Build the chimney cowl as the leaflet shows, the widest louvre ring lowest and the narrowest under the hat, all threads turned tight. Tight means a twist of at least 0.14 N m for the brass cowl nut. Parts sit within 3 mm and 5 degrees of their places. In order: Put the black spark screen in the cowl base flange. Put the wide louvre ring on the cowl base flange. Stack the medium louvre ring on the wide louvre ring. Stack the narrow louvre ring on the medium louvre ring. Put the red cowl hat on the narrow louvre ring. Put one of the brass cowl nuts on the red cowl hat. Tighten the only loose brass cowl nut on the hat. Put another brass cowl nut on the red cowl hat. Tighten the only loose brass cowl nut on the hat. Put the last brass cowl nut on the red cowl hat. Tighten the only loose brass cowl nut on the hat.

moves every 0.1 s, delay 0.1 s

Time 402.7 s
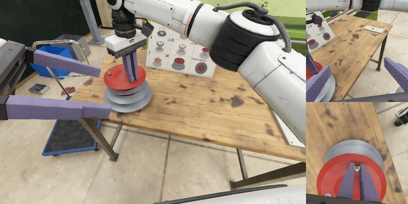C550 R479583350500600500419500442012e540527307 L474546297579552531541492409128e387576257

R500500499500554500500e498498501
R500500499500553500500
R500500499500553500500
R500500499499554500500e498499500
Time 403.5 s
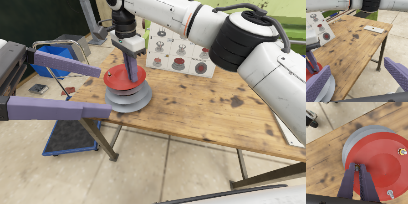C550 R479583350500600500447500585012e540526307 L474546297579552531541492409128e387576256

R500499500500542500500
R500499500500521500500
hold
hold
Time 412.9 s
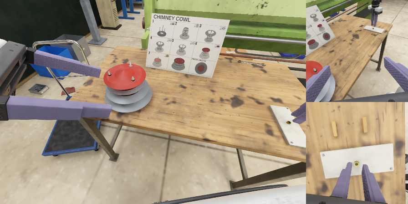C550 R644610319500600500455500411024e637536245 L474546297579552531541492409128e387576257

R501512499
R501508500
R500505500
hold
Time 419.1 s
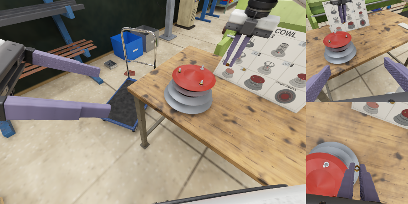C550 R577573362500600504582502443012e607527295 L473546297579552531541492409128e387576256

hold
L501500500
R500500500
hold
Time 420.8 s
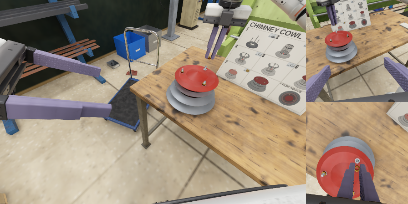C550 R559569370500600500595500470012e589523304 L474546297579552531541492409128e387575257

R500503500
R501507500
R501512501
R501516501
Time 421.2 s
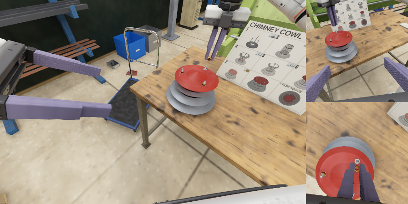C550 R559572370500600500595500470012e589525304 L474546297579552531541492409128e387575257

R501516500
R500513500
R500509500
R500506500
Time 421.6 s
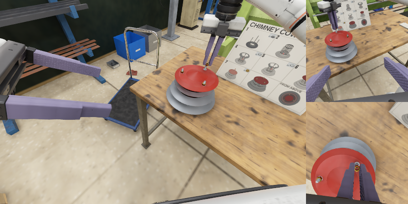C550 R559578370500600500595500470012e591528304 L474546297579552531541492409128e387575257

R500506500
R500506500
R500507500
R500507500
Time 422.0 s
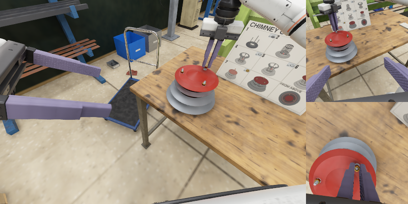C550 R559581370500600500595500470012e591530304 L474546297579552531541492409128e387575257

R500505500
R500503500
hold
hold
R500503500499523500500e500498499
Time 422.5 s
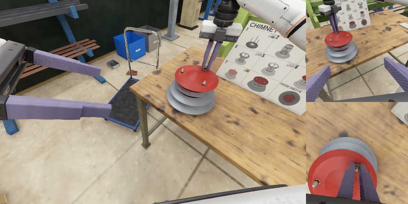C550 R559582370500600500595500470012e591530304 L474546297579552531541492409128e387576257

R501503500499546500500
R501503500500554500500
R500503500500555500500
R500503500499556500500e500499499
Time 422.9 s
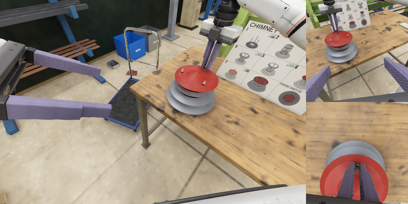C549 R559582370500600500549500413012e592530304 L474546297579552531541492409128e387576257

R500503500499556500500
R500503500500555500500
R500503500500555500500
R500503500499555500500
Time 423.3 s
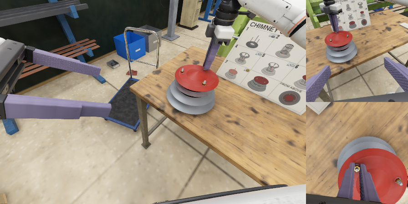C549 R559581370500600500468500405012e592530304 L474546297579552531541492409128e387575257

R500503501499555500500e500499499
R500503501500556500500
R500503501500556499500
R500503501500555500500
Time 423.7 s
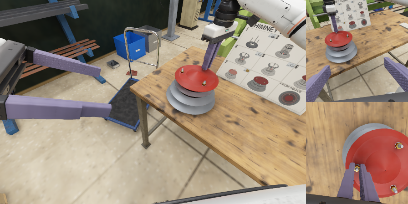C549 R559582370500600500408500461012e592530304 L474546297579552531541492409128e387575257

R500503501500555500500
R500503501500556500500e501499499
R500503501500556500500
R501503501500555500500
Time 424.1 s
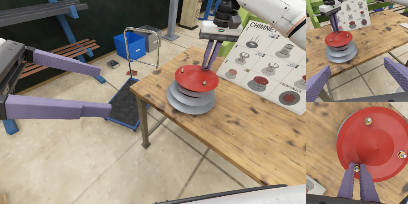C549 R559582370500600500409500542012e592530304 L474546297579552531541492409128e387575257

R501503501500555500500
R501503501500556500500
R501503501500556500500e500499501
R501502501500555500500
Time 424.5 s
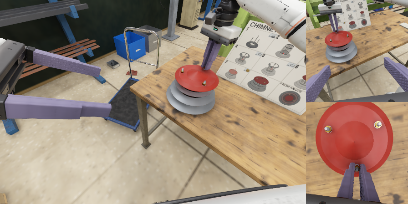C550 R559582370500600500471500596012e592531304 L474546297579552531541492409128e387575257

R501502501500555500500
R501502501499555500500
R501502501500552500500e500501500
R501502500500533500500
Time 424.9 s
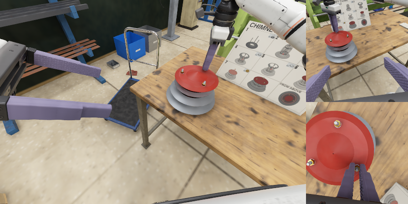C550 R559582370500600500549500587012e591531304 L474546297579552531541492409128e387576257

hold
R501502500
hold
R501502500500500499510
R501502500500500499508
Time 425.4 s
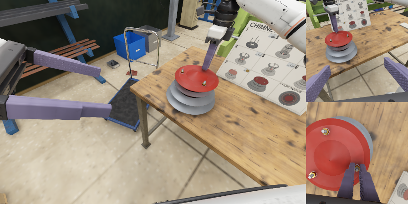C550 R559582370499600500558500582012e591531304 L474546297579552531541492409128e387576257

hold
hold
hold
hold
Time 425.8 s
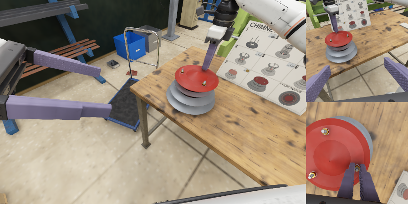C550 R559582370500600500558500582020e591531304 L474546297579552531541492409128e387576257

hold
hold
R500500500500496500500
R500500500500478500500
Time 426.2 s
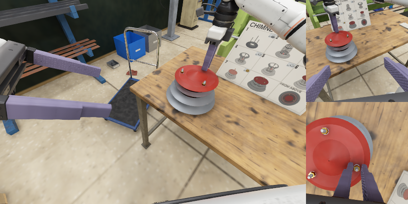C550 R559583370500600500556500583020e591531304 L474546297579552531541492409128e387576257

R500500500500458501500
R500500500500449501500e500496501
R500500500500448500500
R500499500500448500500
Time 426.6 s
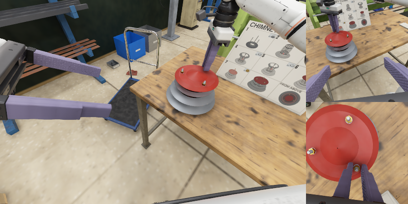C550 R559583370500600500488500599020e592530304 L474546297579552531541492409128e387575257

R500500500500447500500
R500501500500447500500
R500501500500447500500
R500500500500448500500e499497501
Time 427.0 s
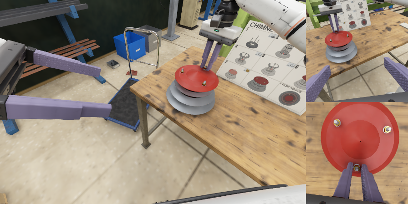C550 R559583370499600500420500560020e591531304 L474546297579552531541492409128e387575257

R500500500500448500500
R500499500500447500500
R500500500500447500500
R500500500500448500500e501498498
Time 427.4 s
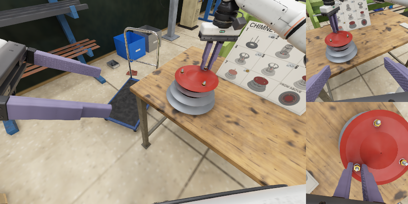C550 R559583370500600500401499484020e591531304 L474546297579552531541492409128e387576256

R500500500500448500500
R500500500500447500500
R500500500501447500500
R500500500501447500500e503498498
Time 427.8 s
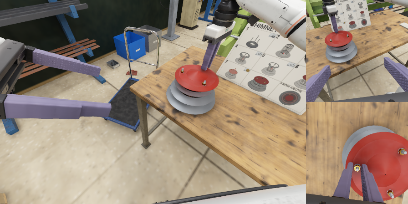C550 R559582370500600500443500418020e591530304 L474546297579552531541492409128e387575257

R500500500500448500500
R500500500500448500500
R500500500500447500500
R501500500500447500500e501498499
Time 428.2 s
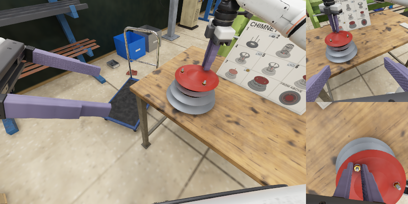C550 R559582370500600500520500402020e591530304 L474546297579552531541492409128e387575257

R500500500500448500500
R500500501500448500500
R500500500500447500500
R500500500500447500500
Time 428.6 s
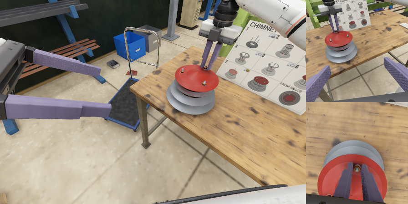C550 R559582370500600500585500447020e591530304 L474546297579552531541492409128e387575257

R500500500500451500500e500497500
R500499500500470500500
R500498500
R500499500500499501500
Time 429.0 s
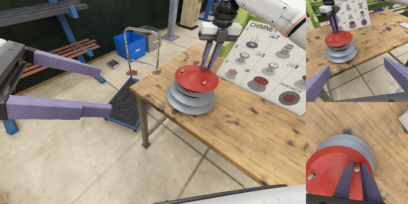C550 R559582370500600500600500491020e591529304 L474546297579552531541492409128e387576257

hold
R500500500500500500500
hold
R500500500500500500489
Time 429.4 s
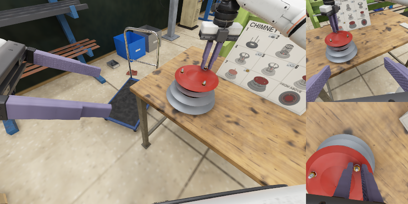C550 R559582370500600500600500491020e591529304 L474546297579552531541492409128e387575257

hold
hold
hold
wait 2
R500500500500504500500
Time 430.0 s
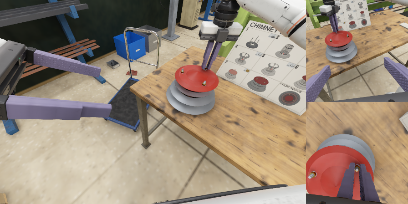C550 R559582370500600500600500491012e591529304 L474546297579552531541492409128e387575257

R500500500500522500497
R500500500500542500497
R500500500500551500505
R500500500500552500500e501498499
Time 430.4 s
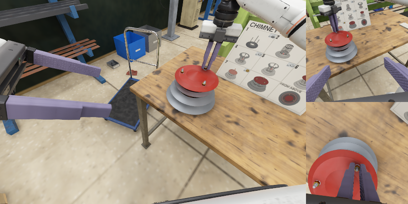C550 R559582370500600500586500450012e591530304 L474546297579552531541492409128e387575257

R500500500500553500500
R500500500500553499500
R500500500500552500500
R500500500500552500500
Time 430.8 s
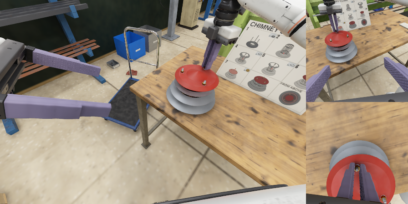C550 R559582370500600500524500403012e592530304 L474546297579552531541492409128e387575257

R500500500500553500500e500498501
R500500501500553500500
R500500501500553500500
R500500501500553500500
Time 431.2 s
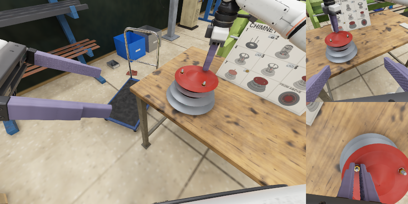C549 R559583370500600500446500416012e592531304 L474547297579552531541492409128e387576256

R500500501500553500500e500498499
R500500501500552500500
R500500501500552500500
R500500501500553500500
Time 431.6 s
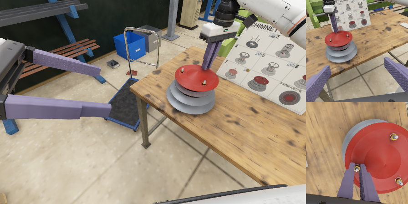C550 R559582370500600500402500480012e592530304 L474545297579552531541492409128e387575257

R500500502500553500500
R501499502500553500500e499498501
R501499502500553500500
R501499501501553499500
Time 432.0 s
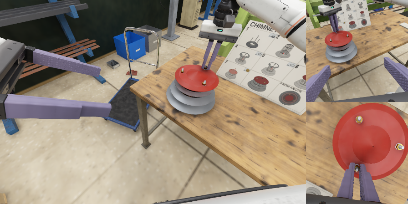C550 R559583370500600499418500557012e591531304 L474546297579552531541492409128e387576256

R501499501501553499500
R501499501500553500500e500498500
R501499501500553500500
R501499501500552499500
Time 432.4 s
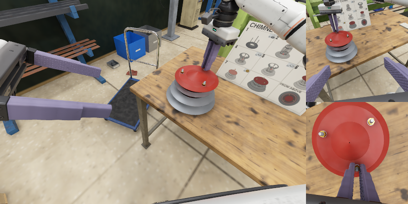C550 R559582370499600499485501599012e591531304 L474546297579552531541492409128e387576257

R501499501500552499500
R501499501501549499500e502498498
R501499500501531500500
R501499500500511500500
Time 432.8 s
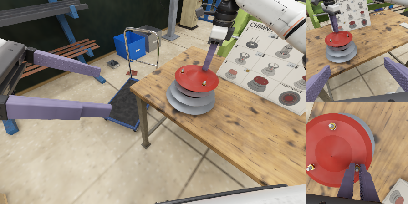C550 R559582370500600500555500584012e592530304 L474546297579552531541492409128e387575257

hold
hold
R501499500500500500510
R501499500500500500508
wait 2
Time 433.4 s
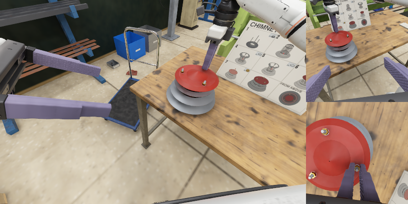C550 R559582370499600500558500581016e591530304 L474546297579552531541492409128e387575257

R500500500500496500500
R500500500500477500500
R500500500500457500500
R500501500500449500500
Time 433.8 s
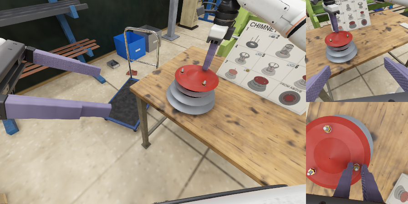C550 R559582370500600500537500593020e591530304 L474546297579552531541492409128e387575257

R500501500500448500500
R500500500500448500500e500496500
R499500500500447500500
R500500500500447500500
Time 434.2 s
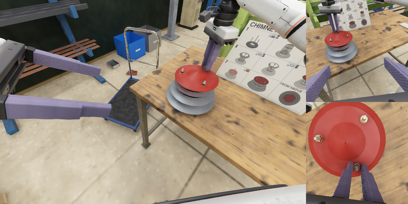C550 R559582370500600500460500591020e591530304 L474546297579552531541492409128e387576257

R500500500500448500500
R500500500500448500500
R500500499500447500500e502498498
R500500500500447500500
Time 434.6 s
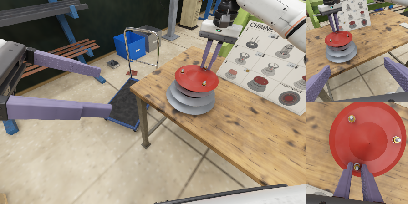C550 R559582370500600500406500534020e591530304 L474546297579552531541492409128e387576257

R500500500500448500500
R500500500500448500500
R500500500500447500500
R500500500500447500500e500497500
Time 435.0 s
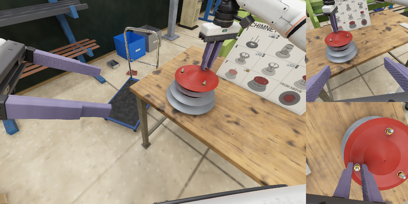C550 R559582370500600500410500456020e591530304 L474546297579552531541492409128e387575257

R500500500500447500500
R500499500500448500500
R500500500500448500500
R500500500500447500500
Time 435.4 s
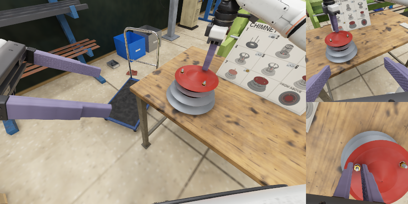C550 R559582370500600500469500405020e591530304 L474546297579552531541492409128e387576257

R500500500500447500500e500497500
R500500500500447500500
R500500500500448501500
R500500500500448501500
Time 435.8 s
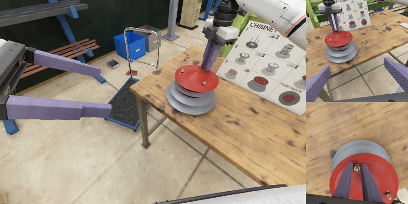C550 R559582370500600500548500412020e591530304 L474546297579552531541492409128e387576257

R501500500501447500500e502498500
R500500500501447500500
R500500500500451500500
R500501500500470500500
